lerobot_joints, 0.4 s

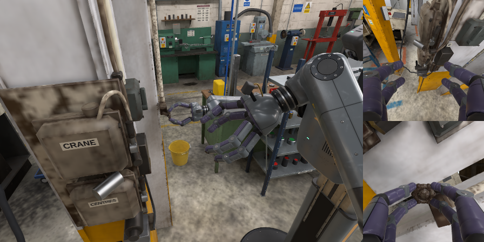R joints -39 50 39 121 -132 10 -140, 641 -459 1348, 100 0 -1, 1 -47 88, 32, tips 22 -25 175, 22 26 176, -22 25 176, -22 -26 176. L joints 74 39 -33 122 -126 101 -40, 590 63 1559, 80 -20 -57, -16 -98 12, 94, tips 22 56 176, 22 -57 176, -22 -56 176, -22 56 176. Torso joints 881. Camera 739 449 1863, -14 -84 -52, -98 19 -4
{"right_j1.pos": -38.8, "right_j2.pos": 49.5, "right_j3.pos": 39.3, "right_j4.pos": 120.9, "right_j5.pos": -131.8, "right_j6.pos": 10.1, "right_j7.pos": -139.9, "right_grip.pos": 21, "right_thumb_x.pos": 22.4, "right_thumb_y.pos": -25.2, "right_thumb_z.pos": 175.3, "right_index_x.pos": 22.1, "right_index_y.pos": 26.1, "right_index_z.pos": 176.0, "right_middle_x.pos": -22.1, "right_middle_y.pos": 24.9, "right_middle_z.pos": 175.6, "right_ring_x.pos": -22.1, "right_ring_y.pos": -26.4, "right_ring_z.pos": 176.0, "left_j1.pos": 74.2, "left_j2.pos": 39.3, "left_j3.pos": -33.4, "left_j4.pos": 121.9, "left_j5.pos": -125.5, "left_j6.pos": 101.4, "left_j7.pos": -39.9, "left_grip.pos": 62, "left_thumb_x.pos": 22.2, "left_thumb_y.pos": 56.4, "left_thumb_z.pos": 175.5, "left_index_x.pos": 22.1, "left_index_y.pos": -56.9, "left_index_z.pos": 176.0, "left_middle_x.pos": -22.1, "left_middle_y.pos": -55.8, "left_middle_z.pos": 176.1, "left_ring_x.pos": -22.1, "left_ring_y.pos": 55.8, "left_ring_z.pos": 176.2, "t1.pos": 881.2}

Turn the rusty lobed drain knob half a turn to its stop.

{"right_j1.pos": -41.6, "right_j2.pos": 48.9, "right_j3.pos": 41.2, "right_j4.pos": 122.2, "right_j5.pos": -130.7, "right_j6.pos": 9.3, "right_j7.pos": -140.0, "right_grip.pos": 29, "right_thumb_x.pos": 22.4, "right_thumb_y.pos": -32.0, "right_thumb_z.pos": 175.4, "right_index_x.pos": 22.1, "right_index_y.pos": 33.7, "right_index_z.pos": 176.2, "right_middle_x.pos": -22.1, "right_middle_y.pos": 32.0, "right_middle_z.pos": 175.9, "right_ring_x.pos": -22.1, "right_ring_y.pos": -33.5, "right_ring_z.pos": 176.1, "left_j1.pos": 74.2, "left_j2.pos": 39.4, "left_j3.pos": -33.3, "left_j4.pos": 122.0, "left_j5.pos": -125.4, "left_j6.pos": 101.5, "left_j7.pos": -39.9, "left_grip.pos": 62, "left_thumb_x.pos": 22.0, "left_thumb_y.pos": 56.5, "left_thumb_z.pos": 175.3, "left_index_x.pos": 22.1, "left_index_y.pos": -56.4, "left_index_z.pos": 176.0, "left_middle_x.pos": -22.1, "left_middle_y.pos": -56.0, "left_middle_z.pos": 176.1, "left_ring_x.pos": -22.1, "left_ring_y.pos": 55.8, "left_ring_z.pos": 175.8, "t1.pos": 881.1}
